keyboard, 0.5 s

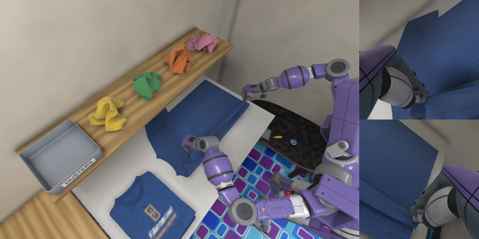R 444 986 829, 0 100 0, -76 0 65, 0, tips 14 45 124, 22 51 126, 5 52 126, -13 47 122. L 62 955 457, 1 100 0, 76 -1 -65, 0, tips 12 -45 124, 21 -48 125, 5 -53 126, -12 -47 122. Base. Camera 1826, 0 83 56, 100 0 0

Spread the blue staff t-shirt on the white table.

R> a11 f22 w10 L> a23 f42 w21
